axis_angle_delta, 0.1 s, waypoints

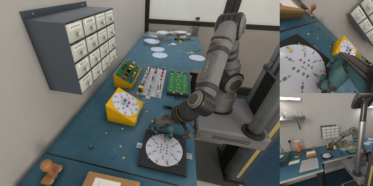R 328 308 15, 0 0 -100, 97 -23 0, 14, tips 14 20 91, 14 58 92, 5 36 62. Base. Camera 325 704 488, 18 -80 -58, -97 -22 1

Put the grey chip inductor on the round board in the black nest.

position: 0.5 -0.3 1.2; gripper: 1.5; index: 0.0 0.1 0.0; middle: 0.0 0.0 0.0
base: 0.0 -0.1 0.0
